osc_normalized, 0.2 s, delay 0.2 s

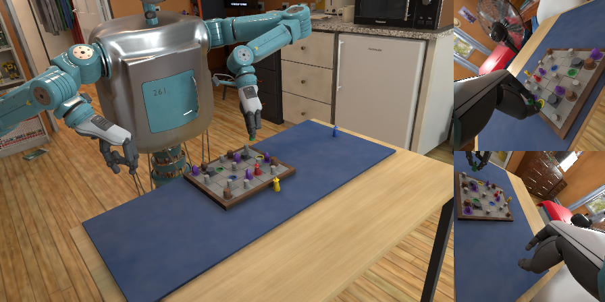R 512 -311 947, 0 0 -100, 79 62 0, 12, tips 15 28 124, 15 67 126, 7 43 74. L 469 96 878, 0 0 -100, -95 32 0, 3, tips 15 -33 125, 16 -58 126, 6 -44 66. Base. Camera 1234 -482 1341, -74 47 -48, 58 81 -11

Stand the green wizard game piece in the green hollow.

[0.000, 0.000, 0.000, 0.000, 0.000, 0.000, 0.74, 0.000, 0.000, 0.000, 0.000, 0.000, 0.000, 0.000, 0.000, 0.000, 0.000, -0.272, -0.080, -0.006, 0.010, -0.031, 0.99, 0.000, 0.000, 0.000, 0.000, 0.000, 0.000, 0.000, 0.000, 0.000, 0.000, 0.000, 0.000]
